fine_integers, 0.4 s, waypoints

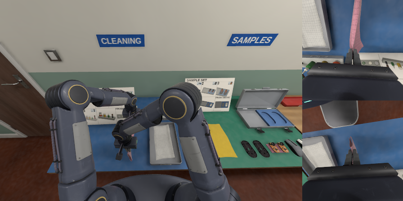R 312 124 137, 0 1 -100, 5 100 1, 2. L 507 114 137, 0 1 -100, 5 100 1, 3. Base. Camera 54 0 805, 70 -2 -71, -2 -100 0
31156,12401,13723,-810,-31388,-111,226,50657,11352,13693,851,31396,81,282,0,0,0

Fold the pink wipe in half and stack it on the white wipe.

32146,2446,15580,229,-31414,36,0,51497,2790,15607,-330,31427,65,577,-3,-13,1
